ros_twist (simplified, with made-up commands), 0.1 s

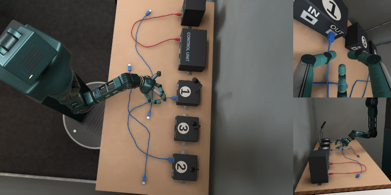R 409 225 71, 87 -11 -49, 12 -90 42, 31, tips 0 -24 152, 20 12 152, -21 12 152. Base. Camera 483 -72 1487, -10 18 -98, 87 49 0

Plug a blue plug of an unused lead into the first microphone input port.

twist: {linear: {x: -0.036, y: -0.049, z: -0.021}, angular: {x: 0.01, y: 0.05, z: -0.68}}
gripper: {position: 0.031}
thumb: {thumb_x: 0.000, thumb_y: 0.000, thumb_z: 0.000}
index: {index_x: 0.000, index_y: 0.000, index_z: 0.000}
middle: {middle_x: 0.000, middle_y: 0.000, middle_z: 0.000}
cmd_vel: {linear: {x: 0.000, y: 0.000}, angular: {z: 0.00}}
